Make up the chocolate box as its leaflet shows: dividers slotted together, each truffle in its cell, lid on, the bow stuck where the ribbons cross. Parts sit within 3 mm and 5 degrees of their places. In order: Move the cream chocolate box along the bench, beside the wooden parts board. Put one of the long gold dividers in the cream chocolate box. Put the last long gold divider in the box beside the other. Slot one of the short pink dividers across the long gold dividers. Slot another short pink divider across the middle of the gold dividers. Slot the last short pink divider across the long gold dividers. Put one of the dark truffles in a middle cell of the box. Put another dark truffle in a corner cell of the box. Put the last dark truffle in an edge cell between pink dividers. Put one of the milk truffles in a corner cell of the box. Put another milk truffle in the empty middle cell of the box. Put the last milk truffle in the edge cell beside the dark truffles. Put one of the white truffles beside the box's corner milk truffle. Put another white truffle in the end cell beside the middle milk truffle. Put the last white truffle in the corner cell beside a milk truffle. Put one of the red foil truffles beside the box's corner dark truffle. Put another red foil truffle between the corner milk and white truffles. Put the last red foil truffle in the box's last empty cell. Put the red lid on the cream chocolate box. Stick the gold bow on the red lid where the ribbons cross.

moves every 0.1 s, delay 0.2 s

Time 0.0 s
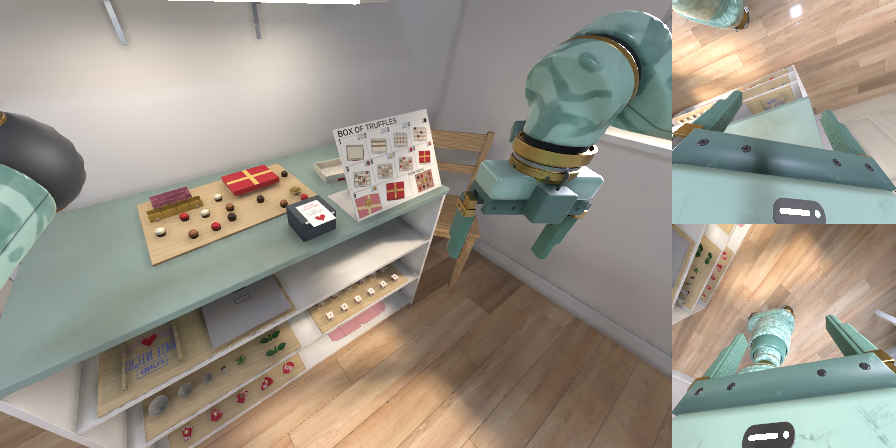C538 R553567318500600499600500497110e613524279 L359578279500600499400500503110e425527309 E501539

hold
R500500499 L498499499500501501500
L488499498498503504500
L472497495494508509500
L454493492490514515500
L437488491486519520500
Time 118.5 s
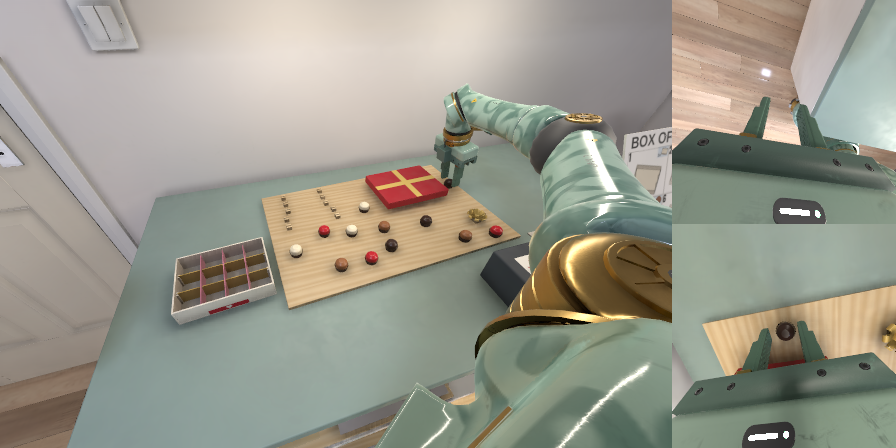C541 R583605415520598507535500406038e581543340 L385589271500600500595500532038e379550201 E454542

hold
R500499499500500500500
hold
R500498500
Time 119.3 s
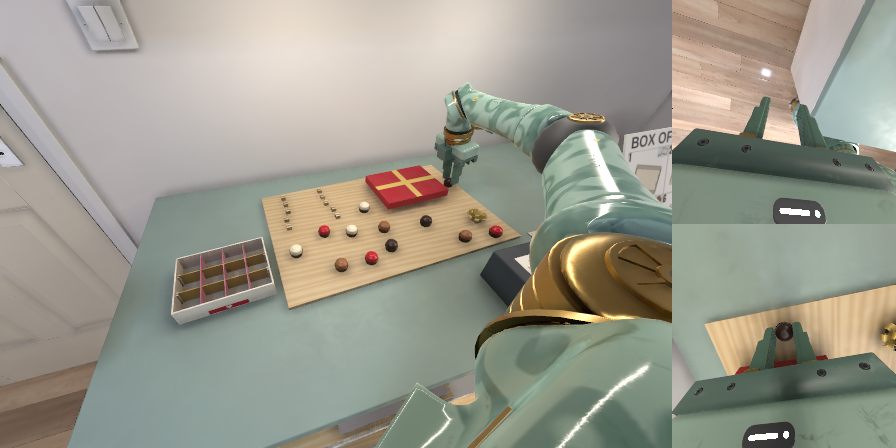C541 R583602415520598508535500406025e583541339 L385589271500600500595500532038e379550201 E454542

R462479476
R452489470
R448496467
R446499465
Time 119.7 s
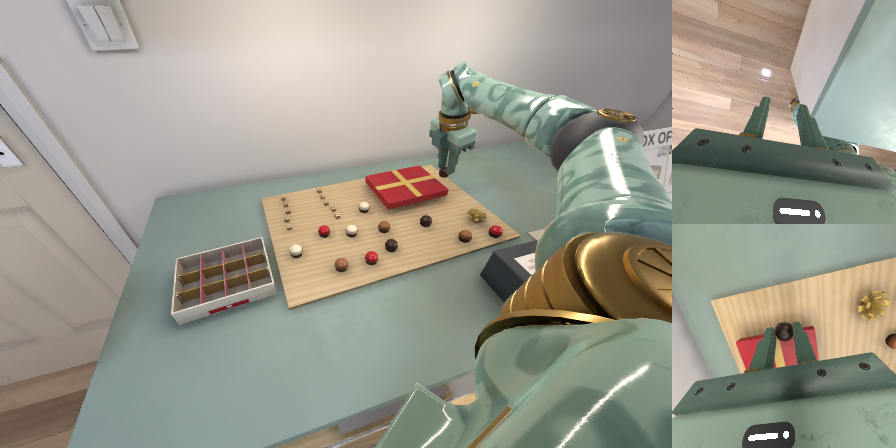C541 R570592408520598509535501406025e587540336 L385589271500600500595500532038e379550201 E454542

R445500465
R445500465
R446501466
R446500466e480495513
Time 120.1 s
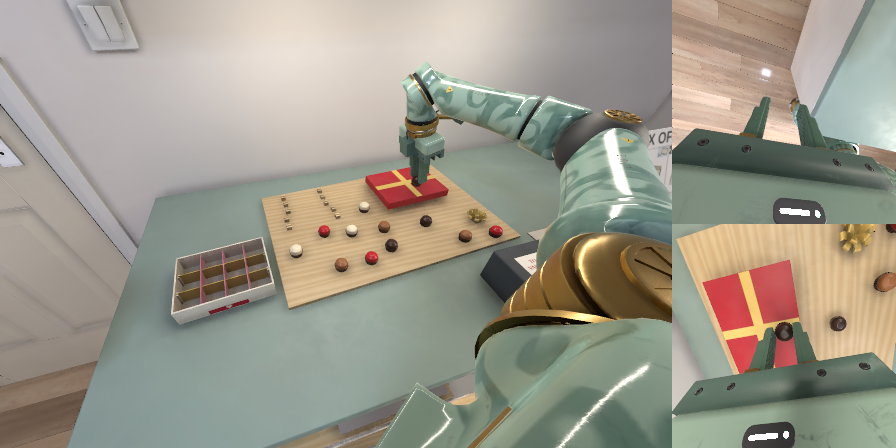C541 R546591394520598509534501406025e585540338 L385589271500600500595500532038e379550201 E454542

R446500466
R447499467
R446500466
R446500466
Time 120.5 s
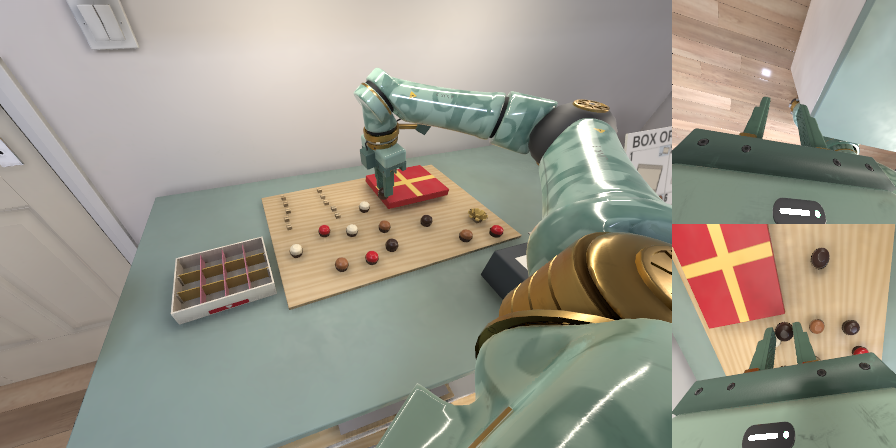C541 R522591380520598509534501406025e575538343 L385589271500600500595500532038e379550201 E454542

R446500466
R446500465
R447500466499499500500
R447500466
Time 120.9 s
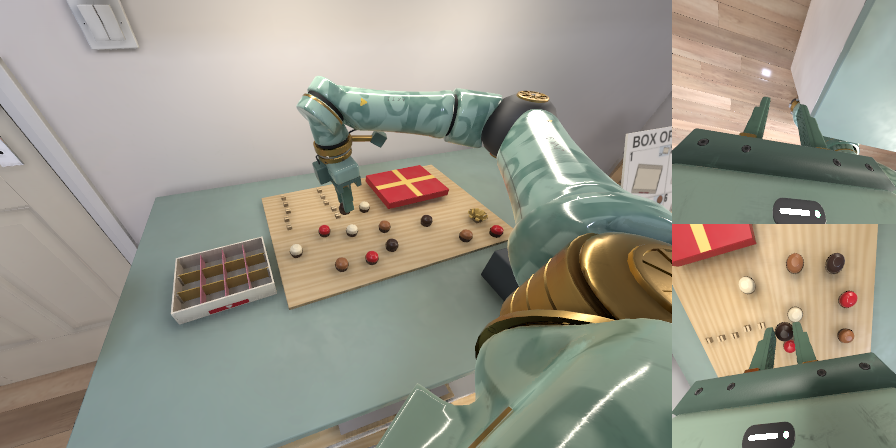C541 R498591366520598508534501406025e556537349 L385589271500600500595500532038e379550201 E454542

R446500466499500501500
R446500467
R447500467
R448502467
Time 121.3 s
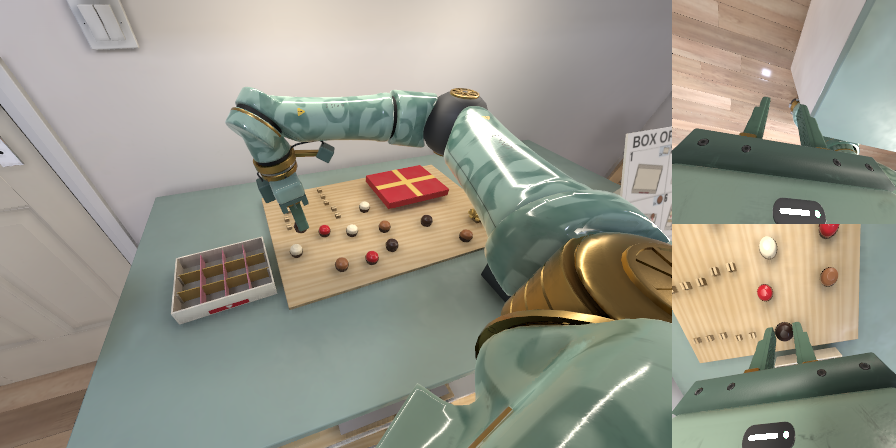C541 R474591351520598507535500406025e533538351 L385589271500600500595500532038e379550201 E454542

R454506471
R463509477
R478511486
R490512494
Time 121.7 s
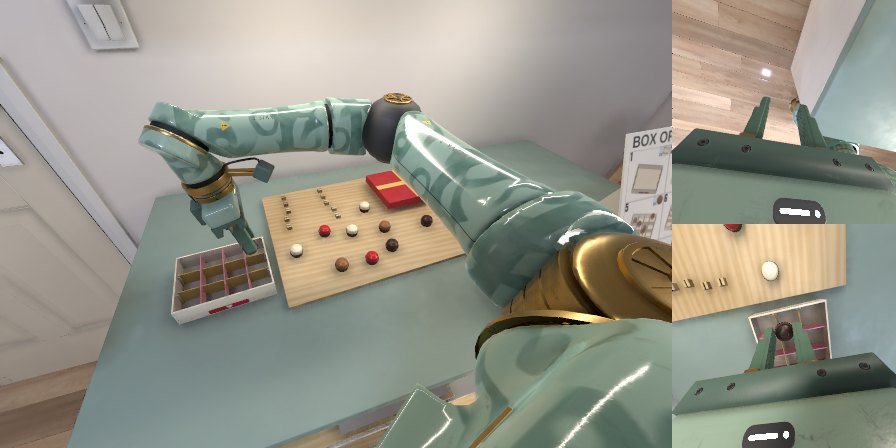C541 R453593339520598507535500406025e512539346 L385589271500600500595500532038e379550201 E454542

R498508499
R500502500500500500500
hold
hold
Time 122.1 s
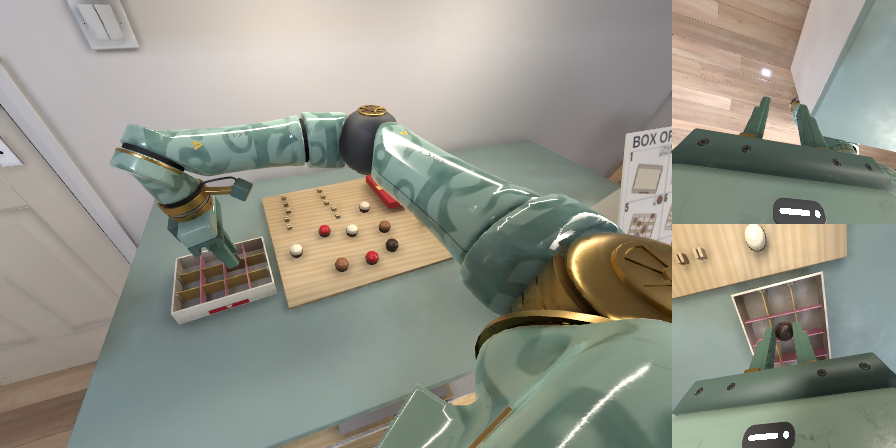C541 R449597336519598507535500406025e510541344 L385589271500600500595500532038e379550201 E454542

hold
R500505500
R500510500
R500512500
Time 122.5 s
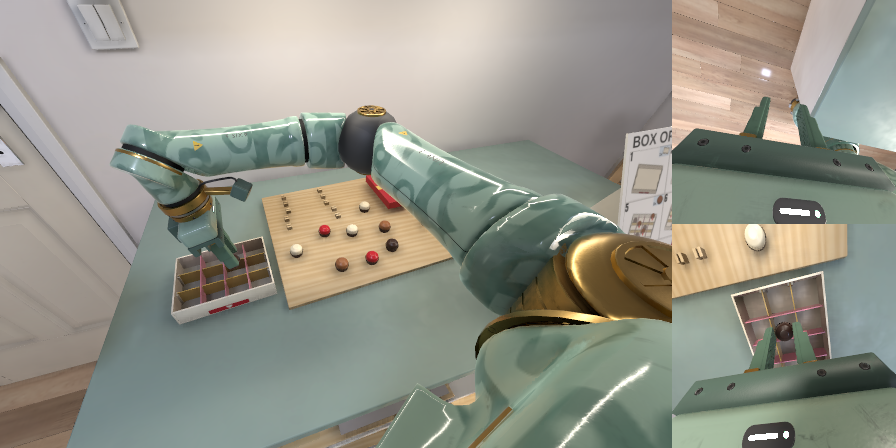C541 R449598337519598507535500406025e509542345 L385589271500600500595500532038e379550201 E454542

R500510500
R500507499
R501504499
R501502500
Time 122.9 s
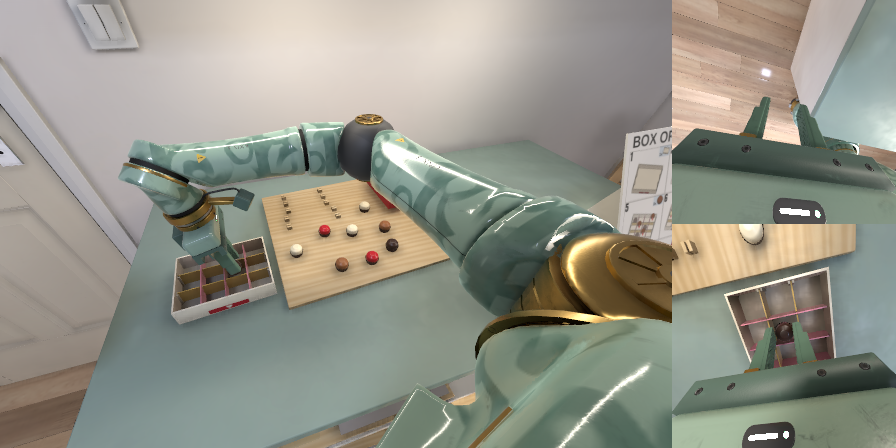C541 R448602337520598507535500406025e509544344 L385589271500600500595500532038e379550201 E454542

hold
hold
hold
R500499499500500500513
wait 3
